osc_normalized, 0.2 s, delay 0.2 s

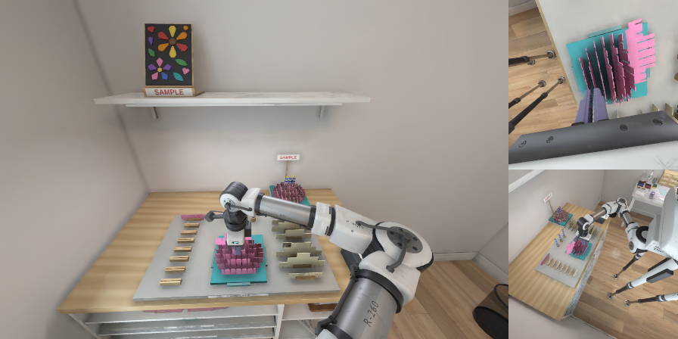R 629 38 140, -1 1 -100, 100 -1 -1, 5. Base. Camera 261 -3 654, 87 -3 -49, -4 -100 0

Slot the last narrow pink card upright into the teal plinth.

[0.022, 0.002, 0.012, 0.007, 0.000, 0.091, 0.19, 0.000, 0.000, 0.000]
